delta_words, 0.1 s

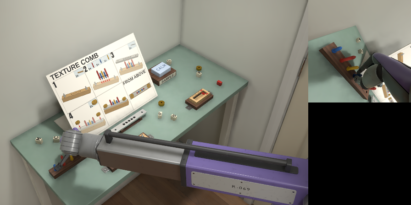R -277 987 807, 28 92 27, -70 0 72, 0, tips 15 40 122, 16 60 122, 6 36 85, -9 30 74, -18 31 65. Base. Camera 1030, 0 68 74, 100 0 0

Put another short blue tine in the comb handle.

R right 0t500506498i500496499m500498497r500499497l501500499 B500500500
